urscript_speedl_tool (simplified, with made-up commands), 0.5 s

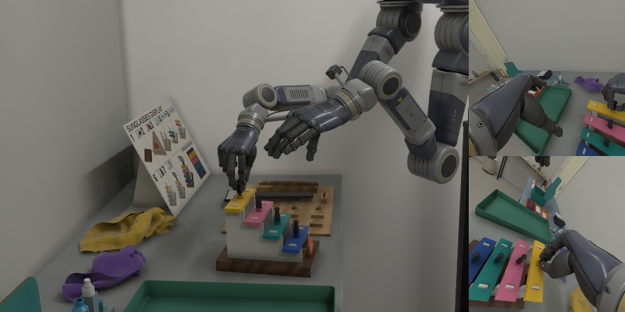R -6 451 1434, -12 97 -21, -42 -24 -88, 4, tips 15 34 124, 23 51 126, 6 55 125, -10 43 56, -22 42 50. L 103 339 1288, -48 87 10, 74 34 58, 96, tips 15 12 123, 21 -106 124, 4 -106 125, -13 -107 122, -28 -104 102. Base. Camera 1438, -1 26 97, 100 4 0

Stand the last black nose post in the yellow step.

right: speedl(in_tool([0.001, -0.004, 0.010, 0.00, 0.00, 0.00]), a=5)
right: rq_move(255)
right: set_thumb([0.000, 0.000, 0.000])
right: set_index([0.000, 0.000, 0.000])
right: set_middle([0.000, 0.000, 0.000])
right: set_ring([0.000, 0.000, 0.000])
right: set_little([0.000, 0.000, 0.000])
left: speedl(in_tool([0.000, 0.001, -0.001, 0.00, 0.00, 0.00]), a=5)
left: rq_move(0)
left: set_thumb([0.000, 0.000, 0.000])
left: set_index([0.000, 0.000, 0.000])
left: set_middle([0.000, 0.000, 0.000])
left: set_ring([0.000, 0.000, 0.000])
left: set_little([0.000, 0.000, 0.000])
set_base([0.000, 0.000, 0.000])
